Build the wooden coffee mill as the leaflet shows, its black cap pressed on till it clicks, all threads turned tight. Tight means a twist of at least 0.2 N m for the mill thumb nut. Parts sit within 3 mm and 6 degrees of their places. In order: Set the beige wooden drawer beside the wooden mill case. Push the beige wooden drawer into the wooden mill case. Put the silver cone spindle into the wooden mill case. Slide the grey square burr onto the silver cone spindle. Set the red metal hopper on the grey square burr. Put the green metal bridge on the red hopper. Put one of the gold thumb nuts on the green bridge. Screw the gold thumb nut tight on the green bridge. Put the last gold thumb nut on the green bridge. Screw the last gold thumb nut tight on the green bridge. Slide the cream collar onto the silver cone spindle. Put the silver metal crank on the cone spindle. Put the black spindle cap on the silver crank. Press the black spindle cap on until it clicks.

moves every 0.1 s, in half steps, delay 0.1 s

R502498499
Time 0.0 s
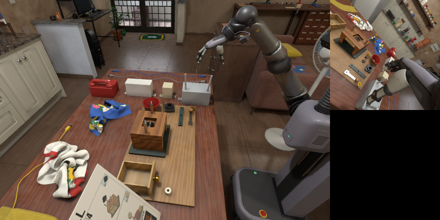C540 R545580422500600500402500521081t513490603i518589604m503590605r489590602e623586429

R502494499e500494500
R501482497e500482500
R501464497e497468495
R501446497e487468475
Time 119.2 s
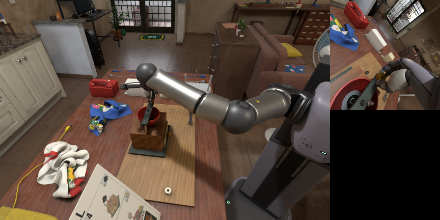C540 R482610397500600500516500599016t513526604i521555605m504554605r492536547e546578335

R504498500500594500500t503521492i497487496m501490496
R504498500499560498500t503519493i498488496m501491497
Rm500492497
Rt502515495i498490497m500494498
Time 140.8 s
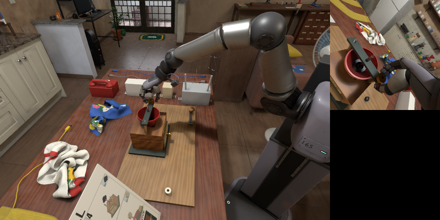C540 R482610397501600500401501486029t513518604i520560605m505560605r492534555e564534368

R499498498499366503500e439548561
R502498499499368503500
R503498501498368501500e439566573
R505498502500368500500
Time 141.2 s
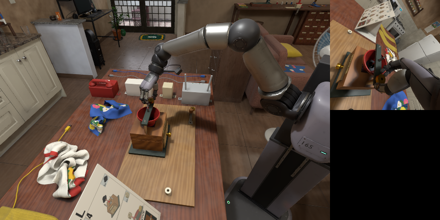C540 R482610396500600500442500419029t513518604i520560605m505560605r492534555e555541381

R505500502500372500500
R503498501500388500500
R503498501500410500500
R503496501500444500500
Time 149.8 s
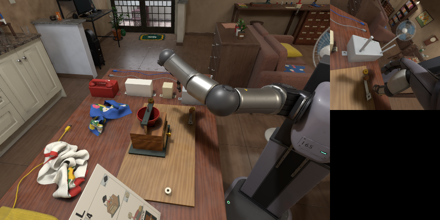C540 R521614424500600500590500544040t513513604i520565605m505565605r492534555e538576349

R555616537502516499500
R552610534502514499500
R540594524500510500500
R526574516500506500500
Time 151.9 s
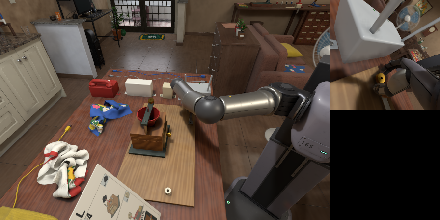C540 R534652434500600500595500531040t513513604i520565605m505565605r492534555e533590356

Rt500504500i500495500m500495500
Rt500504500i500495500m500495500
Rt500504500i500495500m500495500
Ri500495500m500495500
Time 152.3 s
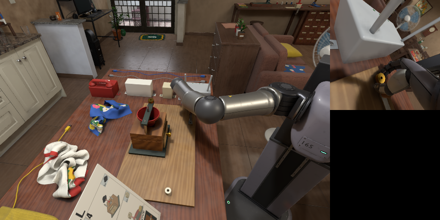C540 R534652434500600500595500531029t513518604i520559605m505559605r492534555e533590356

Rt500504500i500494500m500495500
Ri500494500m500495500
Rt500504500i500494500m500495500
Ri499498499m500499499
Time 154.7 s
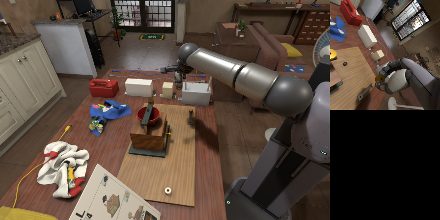C540 R511599406501600500485500599018t513522604i520552605m505553605r492536547e565556328

R460498449501426502500
R462498448500426500500
R462498448500426500500
R462498448498428501500
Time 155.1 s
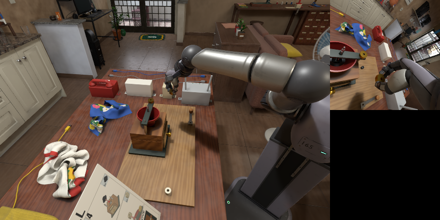C540 R503599397501600501443500582018t513522604i520552605m505553605r492536547e573548329

R460498449498428501500
R460498449498426501500
R460500449501426502500
R462502448501426502500e504452586
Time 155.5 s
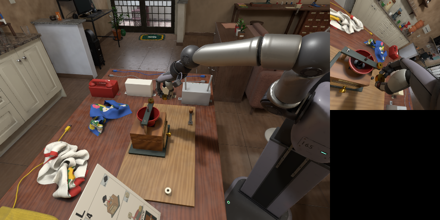C540 R496599389501600500413501550018t513522604i520552605m505553605r492536547e578538339

R462504448501426502500e494462593
R462506448500426500500e486470598
R460506449498426501500
R460506449498426501500
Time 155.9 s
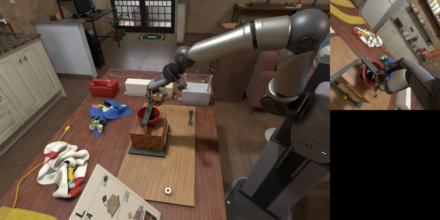C540 R489600381500600501401500513018t513522604i520552605m505553605r492536547e578530355

R460506449498428501500e459504585
R462506448498430501500e452514563
R464510453501434502500e448522552
R474518464501448502500
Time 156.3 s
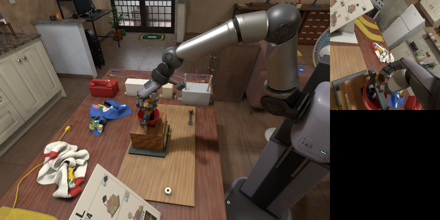C540 R481602371500600500407500464018t513522604i520552605m505553605r492536547e571530370

R484524477500466500500
R494518489
hold
hold
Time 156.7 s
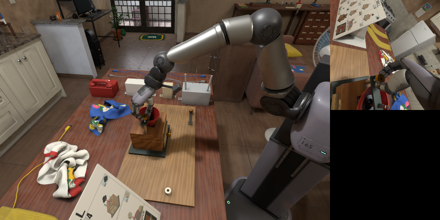C540 R478606367500600500416500446018t513522604i520552605m505553605r492536547e565533376

hold
R502498499
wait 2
R499504498
R499510498
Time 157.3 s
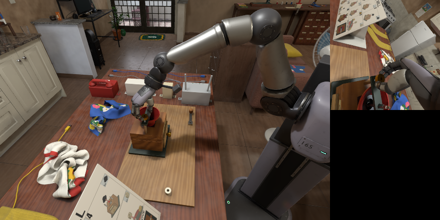C540 R478606367500600500416500446018t513522604i520552605m505553605r492536547e565533376

R499516498
R501516497
R502510499
R502504499
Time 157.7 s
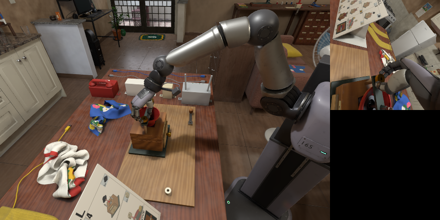C540 R477609367500600500416500446018t513522604i520552605m505553605r492536547e564534377

hold
hold
R502502499500524500500
R502502499500550500500
R502502499500582500500
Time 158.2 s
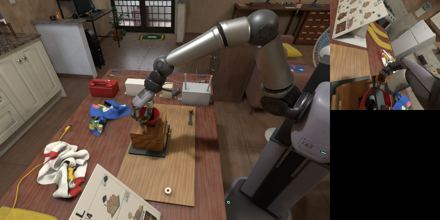C540 R477609367500600500414500449018t513522604i520552605m505553605r492536547e564534376

R500502500500602500500
R501502502502614499500
R501502502503618501500
R502502499501620502500
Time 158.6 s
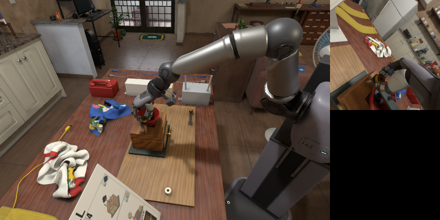C540 R477609367501600500400501502018t513522604i520552605m505553605r492536547e567536352

R502500499501620502500e484642357
R502502499501620502500
R502502499503620501500
R504502498503622501500
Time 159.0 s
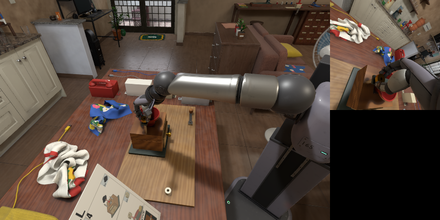C540 R477609368501600500426501567018t512522604i520551605m505553605r492536547e565558326

R504500500503622501500
R504500500503622501500t503516496m500490496
R504500498502618499500e416544569
R504500498502606499500
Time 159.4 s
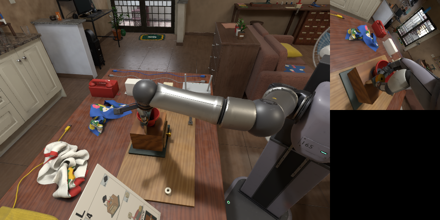C540 R477609368501600500489500599018t512522604i520551605m505553605r492536547e554572327

R504500498502586499500
R504500498500554500500
R504500498500526500500
hold
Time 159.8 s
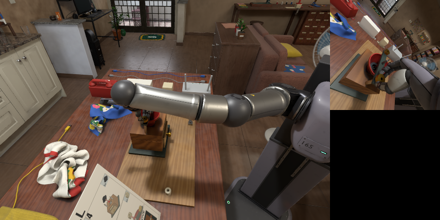C540 R478609368501600500541499591018t512522604i520551605m505553605r492536547e543576340

hold
hold
Rt501509498i499496499m500495498
R503500496500498500500t499500500i500499500m500500501
Rt500499500i500501500m500502500
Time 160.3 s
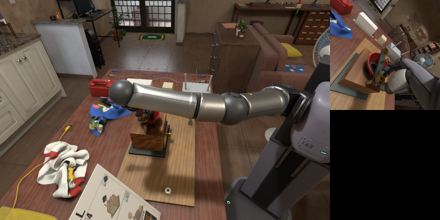C540 R478609368501600500544500590019t513522604i520552606m505553605r492536547e542576341

R501502497500496500500t500497500i500503500m500503500
R501502497500492500500t500496500i500504500m500504500
R502500499500484500500t500496500i500507500m500505500r500499502
R504496498500464500500t500499500r500499504
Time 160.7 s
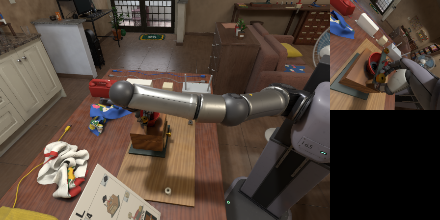C540 R477609368501600500541499591026t512518605i520556606m505558606r492536547e543576340

R504496498501442502500i500503500r500498505
R504496498499414503500r500499505e565486426
R504498498500394500500t500501500r500499504
R504496500500382500500r500500503
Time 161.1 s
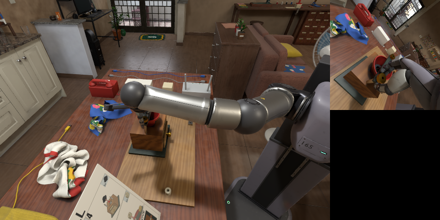C540 R477609367501600499504501600030t512518605i520560606m505560606r492534553e550574331

R504496500503376501500
R505496502501376502500
R504498503501376502500e553396529
R504498503501376502500
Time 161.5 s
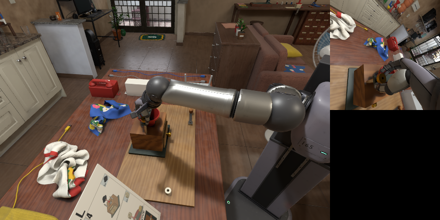C540 R477609367501600499442501582030t512518605i520560606m505561606r492534555e563564324

R504498503504376503500
R503496501502374504500
R504496498501374502500
R503496496501374502500
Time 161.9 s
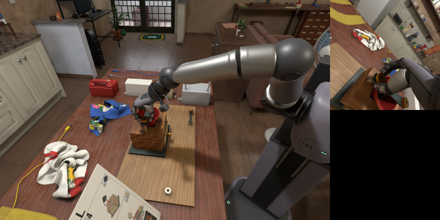C540 R478609368501600500402501521030t512518605i520560606m505561606r492534555e568541342

R501496497499374503500e472478688
R501496497499374503500e458512648
R501496497499374503500e446536609
R502498499499374503500
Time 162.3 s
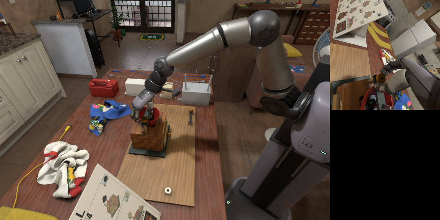C540 R478609367500600500415500447030t512518605i520560606m505561606r492534555e563534375

R503498501500374500500
R501500502500376500500e422580541
R502500504500380500500
R503500501500394500500
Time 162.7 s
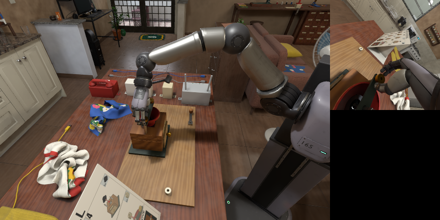C540 R478609367499600500485500401030t512518605i520560606m505561606r492534555e552545388

R504498503500414500500
R505496502500446500500
R504496500499474498500
hold
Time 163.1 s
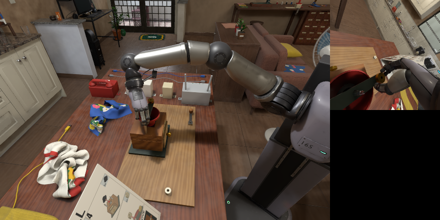C540 R477609367499600500530500405030t512518605i520560606m505561606r492534555e541558387

hold
hold
Rt500504500i500494500m500495500
R502500499501504502500t500505500i500493500m500494500
R502500499501508502500t500505500m500494500
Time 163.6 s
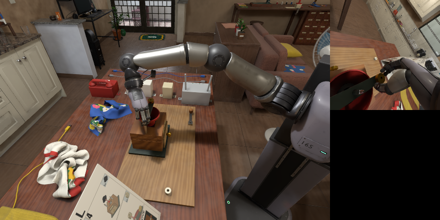C540 R478609367500600499534499406029t512519605i520560606m505560606r492534555e540560386

R503498501500516500500t500501500m500498499
R504498500500534500500t501513496i498492497m499494497r500500499
R502498499500558500500t503526490i498486495m499488494r500500497
R504498498500586500500t504530487i497484493m499486493
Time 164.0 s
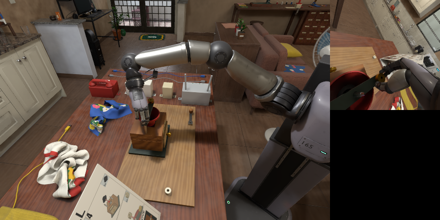C540 R478609367500600500524500403020t512522604i520554606m505555605r492534555e542557387

R504496498500606500500t503525490i498486495m500489495e572418499
R504496498500618500500t503523491m500490496r500500498e575414463
R502496499501624502500t504526490m500489496r500500498
R502496499501626502500r500500498
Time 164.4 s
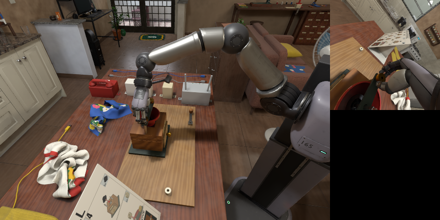C540 R478609367500600500476500403017t511524604i521553605m505553604r492534552e553543387

R502496499501626502500e559454393
R502498499500626500500t506522492i497489496m500490496r500500498
R502498499502626499500t506518494i497490497m500492497
R502498499501626502500t505511497i497493498m500495498r500501498
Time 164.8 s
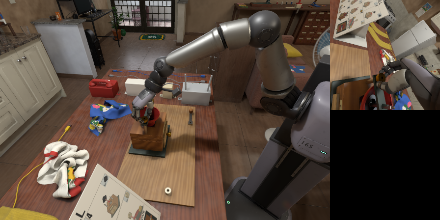C540 R478609367500600500411500455017t510524604i521553605m505554605r492534550e564534370

R504498498501624502500
R504498498501624502500t502509498i498493498m501496499r500501499
R503498496500624500500r500501499
R503498496501626502500t501512496i498491497m500495498
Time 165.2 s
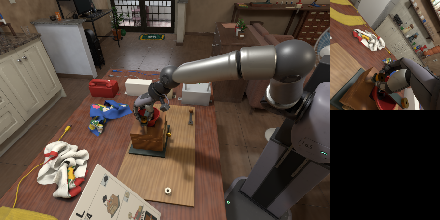C540 R478609368500600501402500520018t514524604i520555606m505554605r492535548e568545337

R503498496501626502500t502515496i498490497m500494498r500501499
R503498496501626502500t502517495i498489497m500492497
R504498498501628502500t504522492i498487496m500490496
R504498498503628501500t504523491i498486495m500489495e418564543
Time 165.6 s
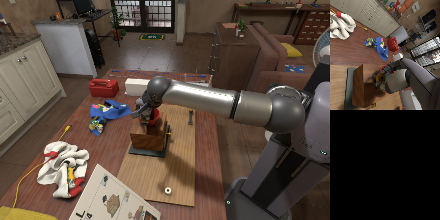C540 R478609367501600500442501581018t512524604i520554606m505554605r492536547e562567323

R502498499502624499500t504521492
R502498499500610500500t504519494i497487496m499490496
R503498501500588500500t504517494m499490496
R504498500498556501500t504515495i497489496m500492497
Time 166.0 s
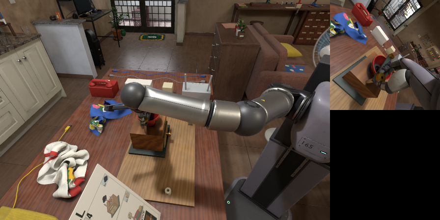C540 R478609367501600501521499598017t512525604i521554606m505555605r492536547e548576333

Rt503511497i498491497m500494498
Rt502508498i498493498m500496499
Ri498492498
Rt502512497i498490497m500495498
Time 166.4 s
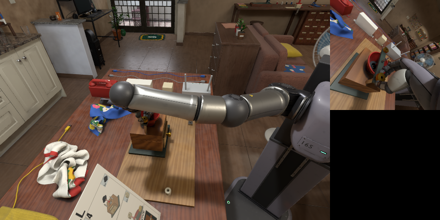C540 R478609367501600501544499590018t513524604i521554606m505554605r492536547e543576339

Rt501510497i498492497
R502498499t500503499i499497499m500498499
R502498499500496500500t500499500i500501500m500501500
R502498499500492500500t500498500i500502500m500502500
R502498499500484500500t500497500i500503500m500503500
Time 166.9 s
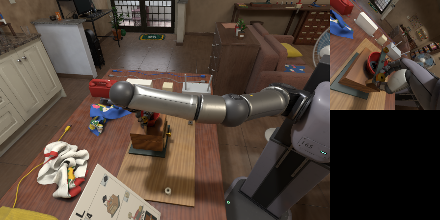C540 R478609367501600500544500590020t513523604i520555606m505555605r492536547e543576340

R502498499500466500500t500496500i500504500m500504500
R502498499500442500500t500497500i500505500m500504500r500499504e543498444
R503498501500414500500i500502500
R504496500500394500500r500500505
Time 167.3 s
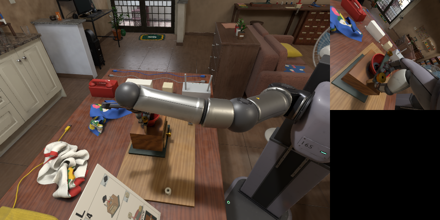C540 R477610367501600500520500598029t513519604i521561606m505560605r492535549e547576334

R504496500500382500500i499499500r500499505
R505496502501376502500m501500500e577440462
R504496503501374502500r500499503
R504498503501374502500
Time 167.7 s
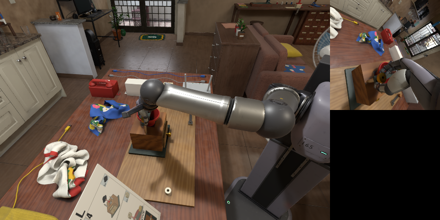C540 R478609367501600499451501587030t513519604i520560606m505561605r492534554e560569324

R504496503502376504500
R504498503504376503500e523362612
R504496503504376503500
R502496499501374502500
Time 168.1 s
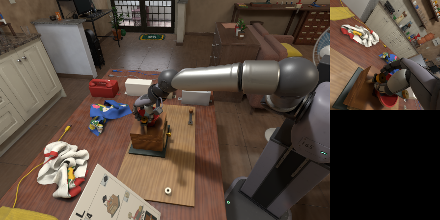C540 R478610367501600500405501530030t513519604i520560606m506561605r492534555e567548333

R503496496501374502500
R503496496499372503500e471472687
R503496496499372503500
R501496497498374501500
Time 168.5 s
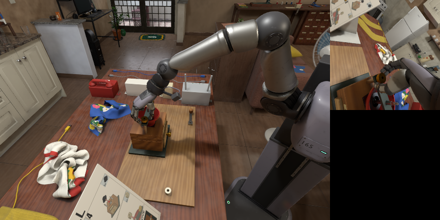C540 R478609367500600501410500456030t513519604i520560606m506561605r492534555e565534367

R502498499500374500500
R501500502500376500500
R502500504501376502500e423580542
R502498504500378500500
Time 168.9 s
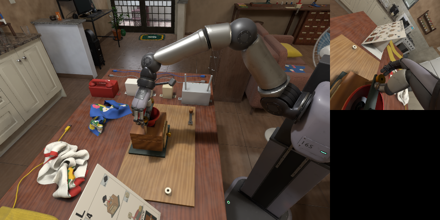C540 R478609367500600500458500409030t513519604i520560606m506561605r492534555e555541386

R503498501500392500500
R503498501499414498500
R505498502497446499500
R505498502
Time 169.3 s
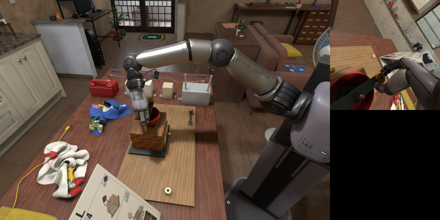C540 R478609367500600500527500404030t513518604i520560606m506561605r492534555e543556387

R504498500500492500500
hold
hold
R502498499500502500500t500503501i500494500m500495500
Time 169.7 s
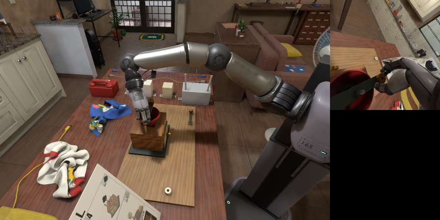C540 R478609367500600499534500406030t513518604i520560606m506561605r492534555e540559386

R502498499500504500500t500504501
R504498498500508500500t499505500i500494500m500494500
R504498498500516500500t500502499i500498499m500499499
R504498498500536500500t501511497i499494498m499495498r500500499
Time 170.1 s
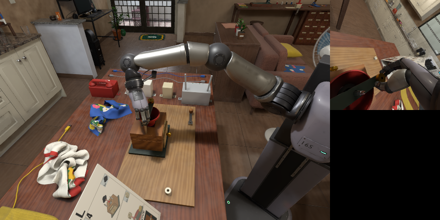C540 R478609367500600499532499405022t513521605i520555606m506556606r492534555e541559387

R502496499501558502500t502520493i499490496m499492496r500500497
R504496498501584502500t503528489i498486495m499488495e557426506
R503496496501606502500t504530487i498484494m500487494
R504496495500620500500t504531486m500487494r500500498e574414457
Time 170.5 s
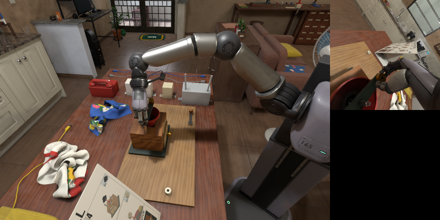C540 R478610367500600500502500400018t513524604i520553605m505554604r492534553e547551389

R503494496500626500500t505533484i497483494m500486494r500500498e572424431
R503494496500626500500t506534483m499486493r500500498
R503494496501626502500t507530486i497486494m499487494r500500498
R503496496501626502500t506525490i497489496m499490496r500500498e549478364
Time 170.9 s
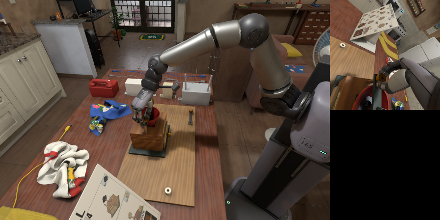C540 R478610367500600500427500432016t510524604i521552605m505554604r492534550e559537379

R503496496501626502500t506520493i497491497m500492497r500500498
R503496496501624502500t505515495i497492497m500494497r500501498
R500496496501624502500t504513496i498492497m500494498
R500496496500624500500t503511497
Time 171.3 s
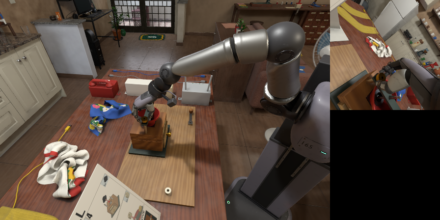C540 R478610367500600500400500501018t513524604i520555605m505555605r492535548e567536353

R500494496501624502500t502513496i498490497r500501499
R502496495501626502500t502519494i498489497m500492497
R502496495501626502500t503525490i497486495m500489495
R500494496503626501500t504527489i497485495m500488495
